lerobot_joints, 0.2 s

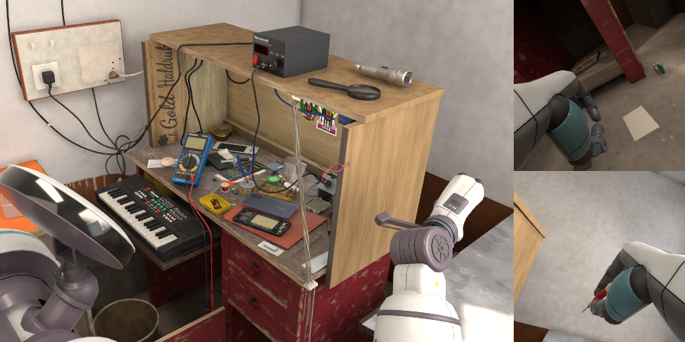R joints 105 47 -26 104 27 -49 47, 980 -313 1024, 83 22 -52, 55 -14 82, 0, tips 22 43 153, 24 70 155, 9 56 79. L joints 39 12 -37 83 -53 -46 82, 623 69 54, 28 8 -96, -93 -21 -29, 0, tips 24 -45 133, 27 -72 135, 9 -55 93. Torso joints 96. Base. Camera 18 -733 1592, 58 66 -47, 76 -65 3
{"right_j1.pos": 105.5, "right_j2.pos": 47.2, "right_j3.pos": -26.2, "right_j4.pos": 104.4, "right_j5.pos": 27.0, "right_j6.pos": -49.1, "right_j7.pos": 47.5, "right_grip.pos": 0, "right_thumb_x.pos": 21.6, "right_thumb_y.pos": 43.1, "right_thumb_z.pos": 152.9, "right_index_x.pos": 24.3, "right_index_y.pos": 70.0, "right_index_z.pos": 155.0, "right_middle_x.pos": 8.8, "right_middle_y.pos": 55.7, "right_middle_z.pos": 78.7, "left_j1.pos": 38.7, "left_j2.pos": 11.7, "left_j3.pos": -37.1, "left_j4.pos": 82.8, "left_j5.pos": -53.3, "left_j6.pos": -46.4, "left_j7.pos": 82.4, "left_grip.pos": 0, "left_thumb_x.pos": 24.4, "left_thumb_y.pos": -44.8, "left_thumb_z.pos": 133.3, "left_index_x.pos": 26.9, "left_index_y.pos": -71.9, "left_index_z.pos": 135.4, "left_middle_x.pos": 8.7, "left_middle_y.pos": -54.6, "left_middle_z.pos": 92.9, "t1.pos": 96.3, "forward.pos": 0.0, "left.pos": 0.0, "turn_left.pos": 0.0}

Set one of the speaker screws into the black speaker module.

{"right_j1.pos": 105.5, "right_j2.pos": 47.1, "right_j3.pos": -26.3, "right_j4.pos": 104.4, "right_j5.pos": 27.0, "right_j6.pos": -49.1, "right_j7.pos": 47.4, "right_grip.pos": 0, "right_thumb_x.pos": 23.0, "right_thumb_y.pos": 52.0, "right_thumb_z.pos": 150.5, "right_index_x.pos": 25.7, "right_index_y.pos": 62.1, "right_index_z.pos": 152.7, "right_middle_x.pos": 8.8, "right_middle_y.pos": 55.7, "right_middle_z.pos": 78.7, "left_j1.pos": 39.3, "left_j2.pos": 11.8, "left_j3.pos": -36.9, "left_j4.pos": 83.9, "left_j5.pos": -39.7, "left_j6.pos": -52.3, "left_j7.pos": 81.4, "left_grip.pos": 0, "left_thumb_x.pos": 24.4, "left_thumb_y.pos": -44.9, "left_thumb_z.pos": 133.3, "left_index_x.pos": 27.1, "left_index_y.pos": -72.0, "left_index_z.pos": 135.4, "left_middle_x.pos": 7.9, "left_middle_y.pos": -54.7, "left_middle_z.pos": 92.5, "t1.pos": 96.0, "forward.pos": 0.0, "left.pos": 0.0, "turn_left.pos": 0.0}
